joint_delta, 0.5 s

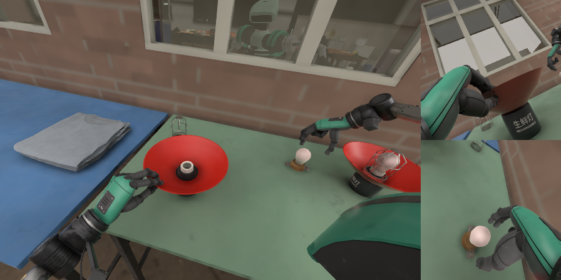R joints 59 106 -69 70 141 -60 -69, 357 -675 123, -1 1 -100, 95 32 -1, 72, tips 15 3 124, 24 90 126, 7 90 126, -10 40 66, -21 39 59. L joints 35 32 -56 103 -9 21 55, 459 -106 116, 29 -88 -38, -21 33 -92, 0, tips 15 -43 123, 24 -51 125, 6 -54 124, -10 -43 56, -22 -42 51. Torso joints 205. Base. Head -32 28. Camera 154 -48 488, 66 -46 -60, -52 -85 9

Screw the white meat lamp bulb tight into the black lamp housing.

R498483489503500528497504t500498500i500502500m500502500r500500499l500500500 L498497502497500504497500t508464478i492526485m498521486r500500500l500500500 B500500500 E500500
